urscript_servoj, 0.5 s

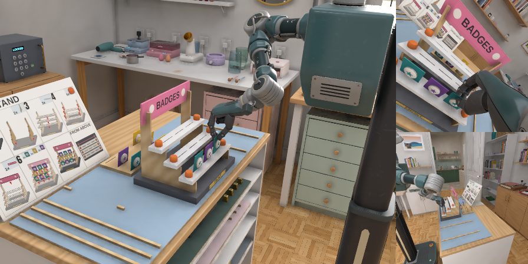R joints 82 32 -130 140 9 -96 119, 371 -62 137, 19 -7 -98, 98 5 19, 0, tips 15 41 124, 24 54 125, 7 53 125, -10 43 56, -22 42 51. Torso joints 807. Base. Camera -57 938 624, 41 -82 -40, -89 -46 4
servoj([1.4393, 0.5643, -2.2658, 2.4407, 0.1647, -1.6776, 2.0841])
rq_move(255)
set_thumb([0.015, 0.041, 0.124])
set_index([0.024, 0.054, 0.125])
set_middle([0.007, 0.053, 0.125])
set_ring([-0.010, 0.043, 0.056])
set_little([-0.022, 0.042, 0.051])
set_torso([0.807])
set_base([0.000, 0.000, 0.0000])

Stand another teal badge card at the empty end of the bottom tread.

servoj([1.3794, 0.6857, -2.2391, 2.4433, 0.0599, -1.5704, 2.0597])
set_thumb([0.015, 0.052, 0.120])
set_index([0.022, 0.047, 0.122])
set_middle([0.006, 0.046, 0.121])
set_little([-0.021, 0.041, 0.051])
